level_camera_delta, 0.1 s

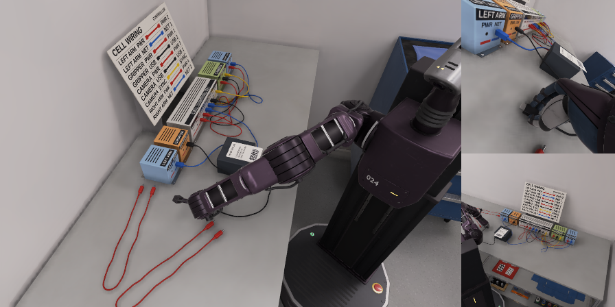R -70 817 522, -13 99 6, 40 0 92, 13, tips 12 25 104, 20 50 106, 5 51 105, -8 34 54, -18 33 48. Base. Camera 831, 0 73 68, 100 0 0

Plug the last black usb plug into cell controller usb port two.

R500500500500500500487t501514496i498492497m500494497r500500498l501501499 B500500500
